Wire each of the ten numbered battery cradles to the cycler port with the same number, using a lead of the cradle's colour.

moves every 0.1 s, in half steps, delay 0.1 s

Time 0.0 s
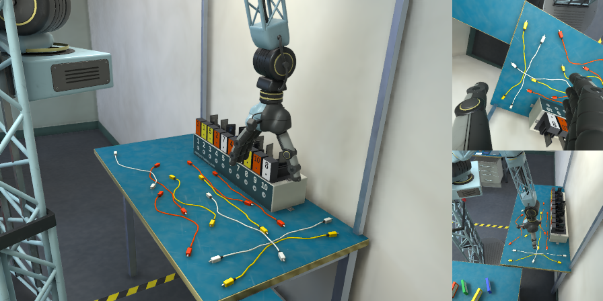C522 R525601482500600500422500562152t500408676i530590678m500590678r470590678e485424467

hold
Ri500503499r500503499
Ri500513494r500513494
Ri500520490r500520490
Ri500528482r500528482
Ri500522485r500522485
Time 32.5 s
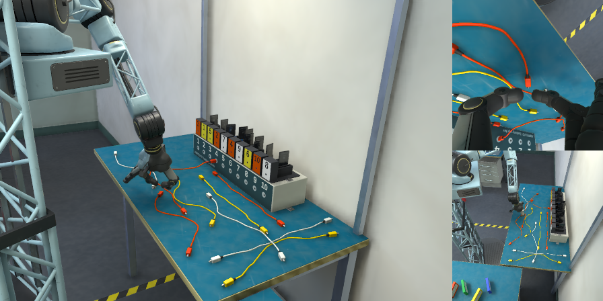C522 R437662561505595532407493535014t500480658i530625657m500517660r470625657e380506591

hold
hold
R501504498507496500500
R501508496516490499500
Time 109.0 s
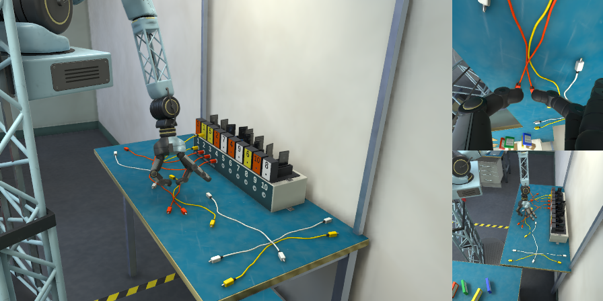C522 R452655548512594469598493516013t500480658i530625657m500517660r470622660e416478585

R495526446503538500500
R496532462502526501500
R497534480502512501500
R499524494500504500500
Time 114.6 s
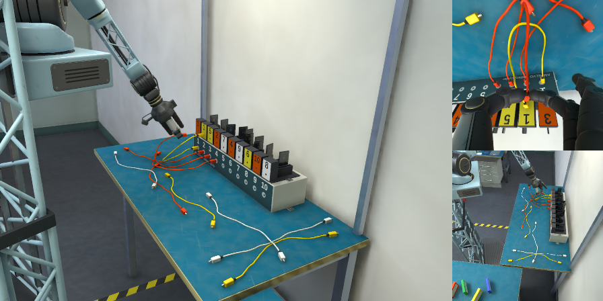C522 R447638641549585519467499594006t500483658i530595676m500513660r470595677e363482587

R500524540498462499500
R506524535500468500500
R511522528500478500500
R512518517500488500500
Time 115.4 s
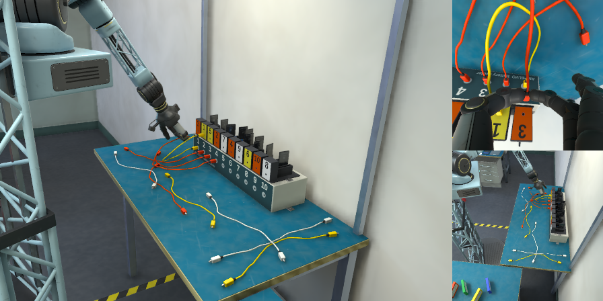C522 R449645651543585530442500582006t500483658i530594677m500513661r470594677e368490589

Ri500501500m500495497
hold
R506494502
R515484506500498500500
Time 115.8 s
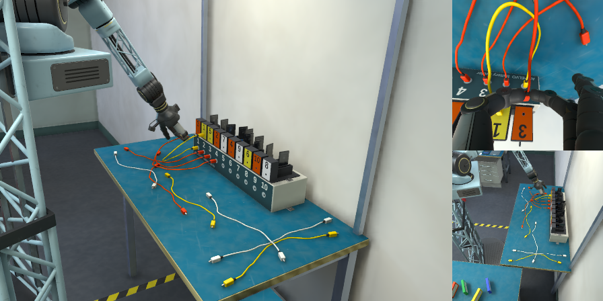C522 R449645651543585530443500582006t500484657i530595677m500513661r470594676e368490589

R525476514
R531474516499496502500
R531478518
R530486517i500501499m500493496r500501500
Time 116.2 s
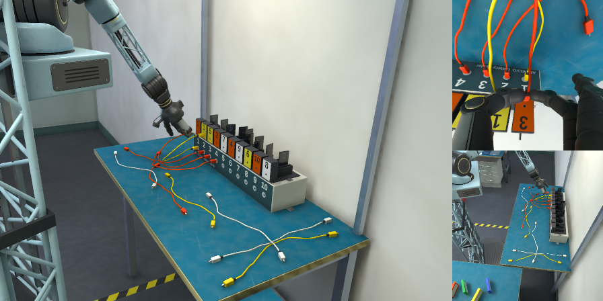C522 R454640654543585531441500581006t500484657i530595677m500513661r470594676e374486589

R520496513m500494496
R514498508i500500499
R511498506
R509498504
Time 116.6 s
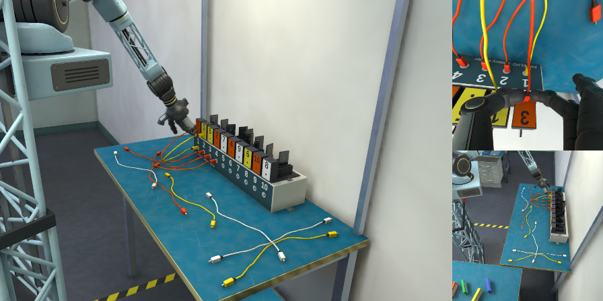C522 R458639657542585531441500581006t500484657i530595676m500513661r470595676e382484590

hold
R503500502m500493496
Rt500504498m500492496
Ri500499501m500493497r500499501
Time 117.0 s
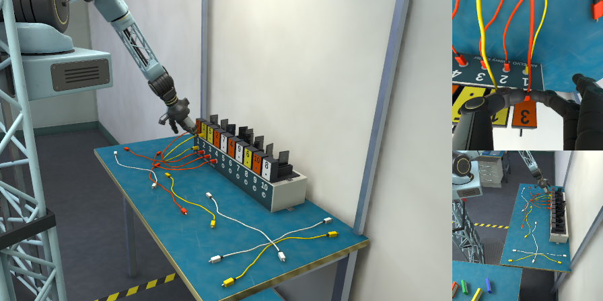C522 R459639657542585531441500581007t500484657i530595676m500513660r470595676e382484590

Rm500491496
R504500501t500508496i500502499m500486492r500502499
R509502504t500512493i500503499m500480487
R514502508502498501500t500514492i500502499m500477485r500501499
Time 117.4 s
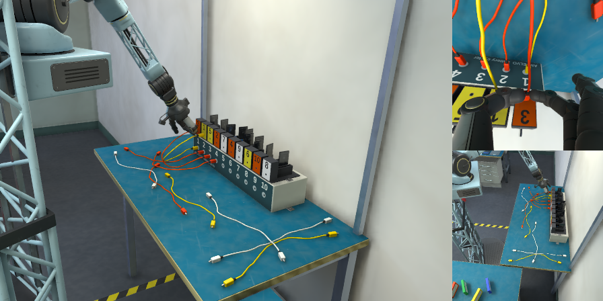C522 R459639657542585531441500581006t500484657i530595676m500513661r470596676e382485590

R518502513t500515491i500499500m500476484
R520502513500496500500i500498501r500499501
R520502513500494500500r500499501
R519504512500494500500i500499501
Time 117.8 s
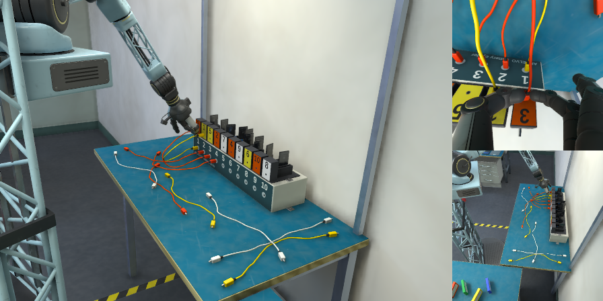C522 R461639659542585532439500579007t500484658i530596676m500514660r470596676e385485590

hold
hold
R504500505t500510494m500482489
R497500500t500503499m500494498
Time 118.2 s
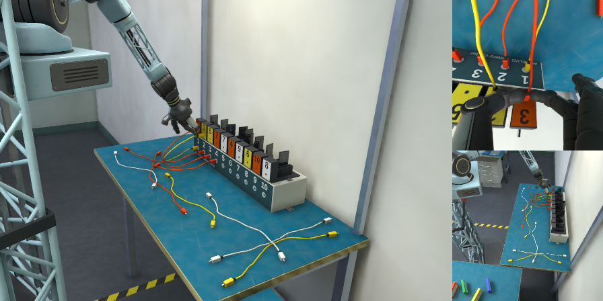C522 R461639659541585533438500578007t500484657i530595676m500514660r470595676e385485590

R496500499t500499500i500501500m500500501
R495500496m500501500
R490492493t500499499m500502500
R484480488t500498500
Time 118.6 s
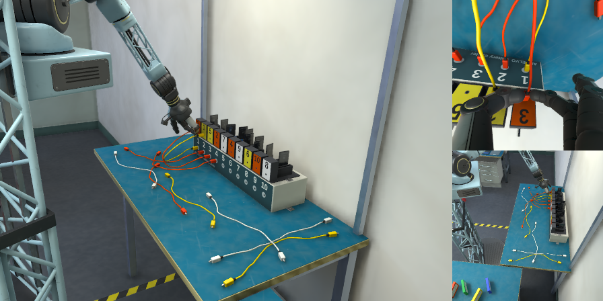C522 R460639658541585533438500578008t500483658i530596676m500514661r470595676e384485590

R476466482499494502500i500506496m500503500r500507496
R476460475499486502500i500515492r500517491
R484476465498474503500i500521487r500522486
R490496460496466505500i500519487r500518488
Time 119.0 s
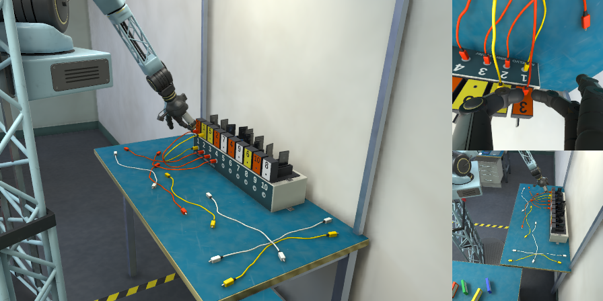C522 R455632654538585535433499574012t500481658i530606671m500517661r470606671e380478588

R494512458495462506500i500512490r500513490
R493518460496462505500i500510491m500500499r500509493
R489522457496462505500i500509493
R488524456495462506500r500503497e518512503
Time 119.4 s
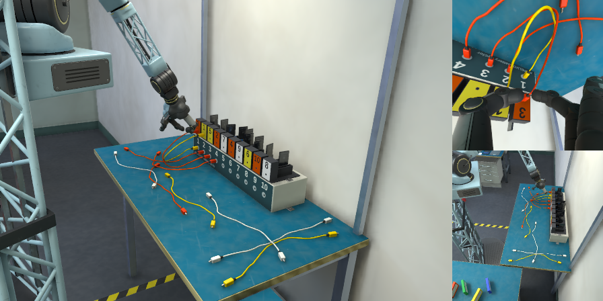C522 R453635646525587541415499553013t500481658i530617664m500517660r470622659e383475588

R492522454495462506500i500506494e522514504
R493524452495460504500e525514504
R490524450495460504500i500502498e525518504
R487526450495462504500
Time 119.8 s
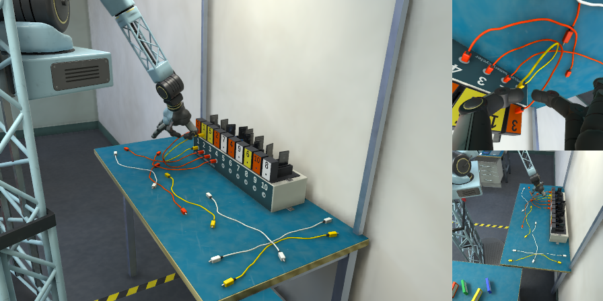C522 R451640637511589543404498528013t500481658i530623658m500517660r470624657e386478589

R488526449495462504500
R491526448495462504500
R491526448493462502500
R490526450493462502500
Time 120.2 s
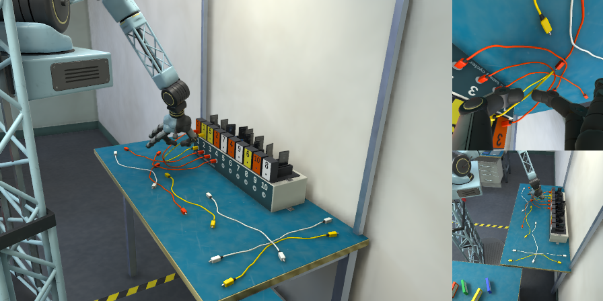C522 R448645626497591541400497501013t500481658i530625657m500517660r470624657e389482589

R487524453493460502500
R490524453493460502500
R491522456494462501500
R491520458494462501500
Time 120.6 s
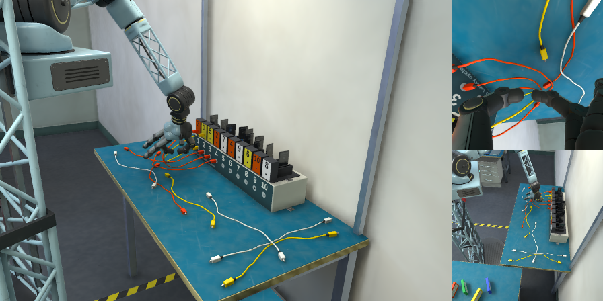C522 R445651615485593534405495470013t500481658i530625657m500517660r470624657e392489590

R491522458493462500500e498534503
R493524460493462500500e490534503
R491528461493462500500
R490532463494466498500
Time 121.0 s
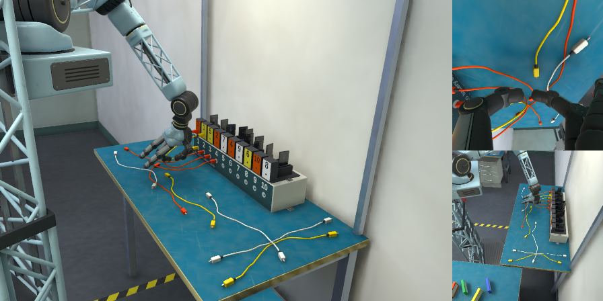C522 R444655607478594525415494448013t500481658i530625657m500517660r470624657e392494591

R495534476496478499500
R497534488498490499500
R500522497
hold
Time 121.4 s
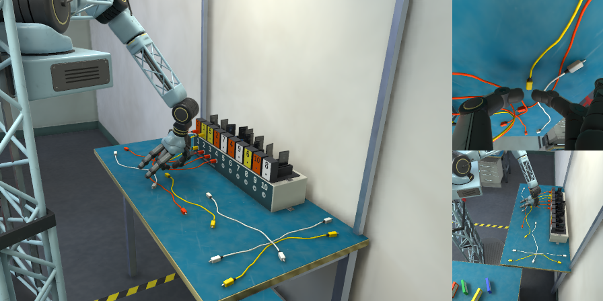C522 R442662603475595520423493437013t500481658i530625657m500517660r470624657e392501591

R500500500500500500500
hold
R500500500500500503500
R500504497504500508500
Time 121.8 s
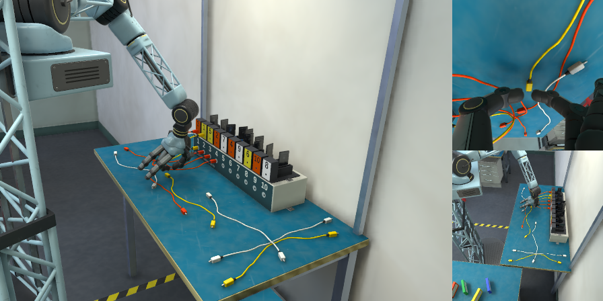C522 R442662603475595520423493437013t500481658i530625657m500517660r470624657e392502591

R500510497508498513500
R501514496511498518500
R498516496513498522500
R499522494512498524500
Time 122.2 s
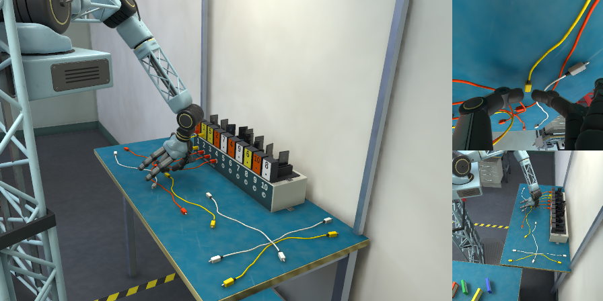C522 R442664603466591525424489436013t500481658i530625657m500517660r470624657e399504590

R498528493512496521500
R500528497508498513500
R500524497t500502500m500499500
R499514502t500505500m500495500
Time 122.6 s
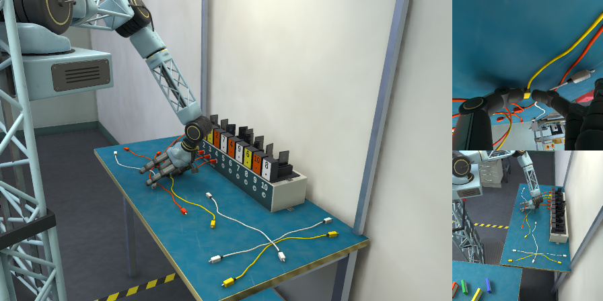C522 R441669602455584530427484434013t500481658i530625657m500517660r470624657e411512588

hold
R500502500t500504500m500495500
Rt500499500m500499499
Rt500503498i500497503m500492496r500497503
